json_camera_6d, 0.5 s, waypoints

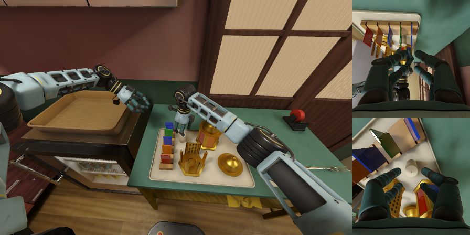R 36 63 627, 0 72 70, 56 -58 59, 39, tips 19 -27 131, 19 27 131, -19 27 131, -19 -27 131. L -159 -51 591, 69 54 48, 4 -70 72, 12, tips 19 14 131, 19 -14 131, -19 -14 131, -19 14 131. Base. Camera 1410, 0 -72 -70
{"right": {"position": [0.036, 0.063, 0.627], "rotation": [-0.829, -0.391, 0.399, 0.559, -0.579, 0.594], "gripper": 0.039, "thumb": [0.019, -0.027, 0.131], "index": [0.019, 0.027, 0.131], "middle": [-0.019, 0.027, 0.131], "ring": [-0.019, -0.027, 0.131]}, "left": {"position": [-0.159, -0.051, 0.591], "rotation": [-0.720, 0.477, 0.503, 0.040, -0.696, 0.717], "gripper": 0.012, "thumb": [0.019, 0.014, 0.131], "index": [0.019, -0.014, 0.131], "middle": [-0.019, -0.014, 0.131], "ring": [-0.019, 0.014, 0.131]}, "base": [0.000, 0.000, 0.000]}

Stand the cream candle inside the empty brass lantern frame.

{"right": {"position": [0.037, 0.094, 0.657], "rotation": [-0.830, -0.394, 0.394, 0.557, -0.577, 0.597], "gripper": 0.032, "thumb": [0.019, -0.024, 0.131], "index": [0.019, 0.024, 0.131], "middle": [-0.019, 0.024, 0.131], "ring": [-0.019, -0.024, 0.131]}, "left": {"position": [-0.159, -0.051, 0.591], "rotation": [-0.720, 0.477, 0.503, 0.040, -0.696, 0.717], "gripper": 0.012, "thumb": [0.019, 0.015, 0.132], "index": [0.019, -0.015, 0.131], "middle": [-0.019, -0.015, 0.131], "ring": [-0.019, 0.015, 0.131]}, "base": [0.000, 0.000, 0.000]}
